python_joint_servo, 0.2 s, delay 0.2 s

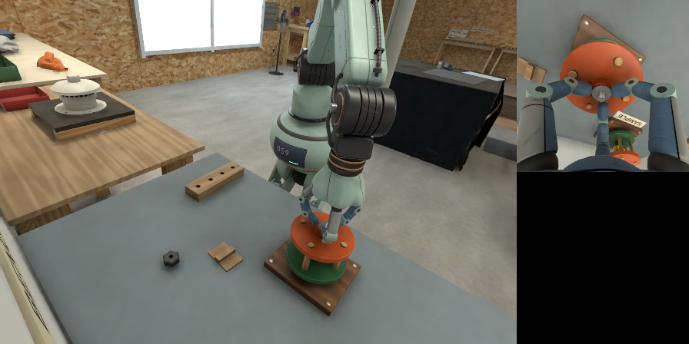R joints -36 38 87 -5 51 -50, 440 336 932, -1 0 -100, 0 100 0, 29, tips 0 -25 132, 19 10 132, -17 10 132. Torso joints 284. Base. Camera 846 460 1312, -67 -51 -55, -65 76 9
arm.servo_j([-0.635, 0.655, 1.511, -0.091, 0.883, -0.878])
arm.gripper.move(0.029)
arm.move_thumb(0.000, -0.025, 0.132)
arm.move_index(0.019, 0.010, 0.132)
arm.move_middle(-0.017, 0.010, 0.132)
torso.move(0.284)
base.move(0.000, 0.000, 0.000)

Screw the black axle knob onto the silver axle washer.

arm.gripper.move(0.040)
arm.move_thumb(0.000, -0.028, 0.132)
arm.move_index(0.024, 0.014, 0.132)
arm.move_middle(-0.025, 0.014, 0.132)
